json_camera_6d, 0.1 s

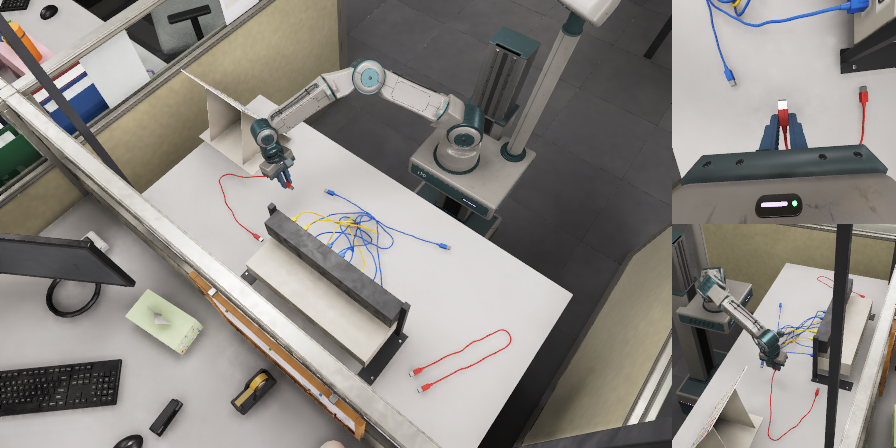R -169 -140 1579, 22 61 76, -66 67 -34, 13. Base. Camera 1431, -4 -48 -88
{"arm": {"position": [-0.169, -0.140, 1.579], "rotation": [0.716, 0.430, -0.550, -0.662, 0.668, -0.340], "gripper": 0.013}, "base": [0.000, 0.000, 0.000]}

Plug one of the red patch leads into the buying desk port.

{"arm": {"position": [-0.158, -0.144, 1.537], "rotation": [0.599, 0.527, -0.602, -0.776, 0.566, -0.277], "gripper": 0.000}, "base": [0.000, 0.000, 0.000]}
